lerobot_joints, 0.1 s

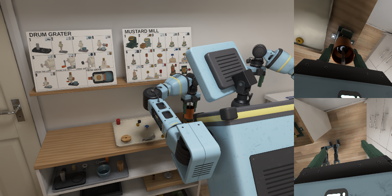R joints 163 58 -95 100 118 -115 47, 437 -334 275, 0 0 -100, 0 -100 0, 110. L joints 135 14 -87 85 101 -96 -101, 521 20 115, 1 0 -100, 11 -99 0, 59. Torso joints 329. Base. Camera -441 551 674, 89 -23 -40, -26 -97 -1
{"right_j1.pos": 162.8, "right_j2.pos": 57.7, "right_j3.pos": -94.5, "right_j4.pos": 99.7, "right_j5.pos": 117.9, "right_j6.pos": -114.9, "right_j7.pos": 47.4, "right_grip.pos": 100, "left_j1.pos": 134.6, "left_j2.pos": 13.6, "left_j3.pos": -87.3, "left_j4.pos": 85.2, "left_j5.pos": 100.9, "left_j6.pos": -96.4, "left_j7.pos": -101.1, "left_grip.pos": 54, "t1.pos": 328.7, "forward.pos": 0.0, "left.pos": 0.0, "turn_left.pos": 0.0}

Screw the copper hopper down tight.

{"right_j1.pos": 162.7, "right_j2.pos": 57.7, "right_j3.pos": -94.5, "right_j4.pos": 99.7, "right_j5.pos": 117.8, "right_j6.pos": -114.9, "right_j7.pos": 47.4, "right_grip.pos": 100, "left_j1.pos": 134.5, "left_j2.pos": 13.5, "left_j3.pos": -87.2, "left_j4.pos": 85.1, "left_j5.pos": 100.8, "left_j6.pos": -96.5, "left_j7.pos": -102.9, "left_grip.pos": 49, "t1.pos": 328.7, "forward.pos": 0.0, "left.pos": 0.1, "turn_left.pos": 0.0}
